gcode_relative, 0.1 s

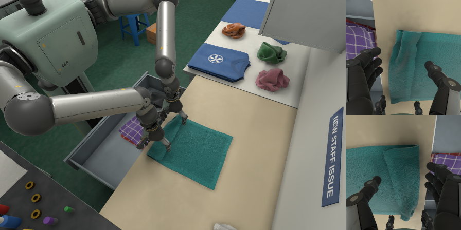R 553 -69 832, 6 2 -100, -100 1 -6, 92, tips 0 -56 145, 23 53 147, 0 54 147, -23 54 147. L 551 89 832, 5 -2 -100, 100 0 5, 88, tips 0 54 145, 23 -52 147, 0 -52 147, -23 -52 147. Base. Camera 832 -357 1592, -32 49 -81, 87 49 -4

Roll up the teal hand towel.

T1 G91 G1 X0.0 Y-0.3 Z-2.8 A0.0 B0.0 C0.0 S88.7
T1 M100 (index) 0.0 2.0 0.0
T2 G91 G1 X-0.2 Y0.8 Z-2.9 A0.0 B0.0 C0.0 S84.0
T2 M100 (index) 0.0 -1.0 -1.0
T2 M100 (middle) 0.0 -1.0 0.0
T2 M100 (ring) 0.0 -1.0 0.0
